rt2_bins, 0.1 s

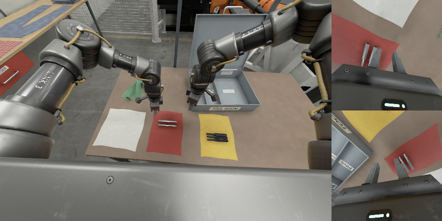R 473 -129 988, 0 0 -100, -89 45 0, 43. L 489 79 899, -1 2 -100, 99 13 -1, 31. Base. Head 2 58. Camera 119 2 1492, 53 2 -85, 4 -100 0

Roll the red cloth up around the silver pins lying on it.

0 131 135 115 129 127 141 172 131 128 126 127 129 120 183 128 128 128 128 128
